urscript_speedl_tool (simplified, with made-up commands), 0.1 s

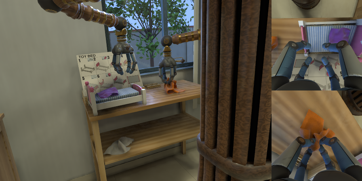R 211 303 1306, 0 100 0, -94 0 -35, 13, tips 0 -15 179, 16 3 178, -1 17 178, -21 -1 177. L -84 178 1146, -1 100 0, -42 0 -91, 61, tips 0 40 179, 40 0 179, 0 -40 179, -40 0 179. Base. Camera 1144, -2 26 97, 100 8 0

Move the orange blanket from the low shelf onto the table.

right: speedl(in_tool([-0.053, 0.102, 0.080, 0.00, 0.00, 0.00]), a=5)
right: rq_move(255)
right: set_thumb([0.000, 0.000, 0.000])
right: set_index([0.000, 0.000, 0.000])
right: set_middle([0.000, 0.000, 0.000])
right: set_ring([0.000, 0.000, 0.000])
left: speedl(in_tool([0.000, 0.000, 0.000, 0.00, 0.00, 0.00]), a=5)
left: rq_move(176)
left: set_thumb([0.000, 0.000, 0.000])
left: set_index([0.000, 0.000, 0.000])
left: set_middle([0.000, 0.000, 0.000])
left: set_ring([0.000, 0.000, 0.000])
set_base([0.000, 0.000, 0.00])
